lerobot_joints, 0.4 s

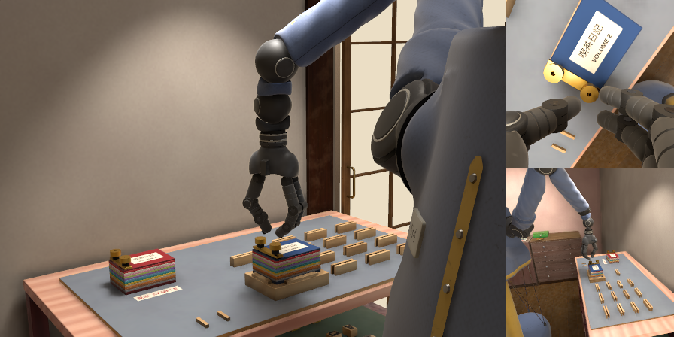R joints 31 138 -58 135 -51 17 -42, 242 -687 167, 0 1 -100, -85 53 0, 18, tips 0 -21 175, 15 20 177, -15 20 177. Torso joints 617. Base. Camera 381 585 552, -7 -98 -20, -100 8 -2
{"j1.pos": 30.8, "j2.pos": 137.6, "j3.pos": -57.9, "j4.pos": 135.2, "j5.pos": -50.7, "j6.pos": 17.0, "j7.pos": -41.9, "grip.pos": 12, "thumb_x.pos": 0.0, "thumb_y.pos": -21.1, "thumb_z.pos": 174.6, "index_x.pos": 15.2, "index_y.pos": 19.5, "index_z.pos": 176.9, "middle_x.pos": -15.2, "middle_y.pos": 19.6, "middle_z.pos": 176.8, "t1.pos": 617.1, "forward.pos": 0.0, "left.pos": 0.0, "turn_left.pos": 0.0}

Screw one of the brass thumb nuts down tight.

{"j1.pos": 29.9, "j2.pos": 138.1, "j3.pos": -58.3, "j4.pos": 135.3, "j5.pos": -49.2, "j6.pos": 16.7, "j7.pos": -70.3, "grip.pos": 19, "thumb_x.pos": 0.0, "thumb_y.pos": -26.1, "thumb_z.pos": 176.6, "index_x.pos": 15.2, "index_y.pos": 24.6, "index_z.pos": 178.2, "middle_x.pos": -15.2, "middle_y.pos": 24.8, "middle_z.pos": 178.1, "t1.pos": 617.1, "forward.pos": 0.0, "left.pos": 0.0, "turn_left.pos": 0.0}
